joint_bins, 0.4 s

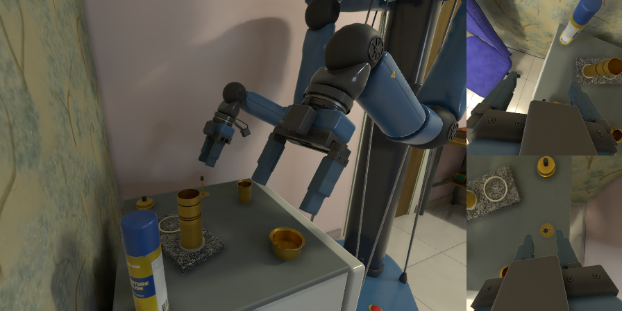R joints 8 3 112 1 -87 -2, 540 -273 119, 47 -5 -88, -10 -99 0, 41. L joints -10 23 100 -2 -91 3, 650 118 208, 52 -6 -85, -12 -99 0, 94. Torso joints 654. Base. Camera 897 313 361, -59 -74 -32, -78 62 -1

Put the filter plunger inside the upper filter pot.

129 128 124 128 132 128 111 128 128 128 128 128 128 254 128 128 128 128
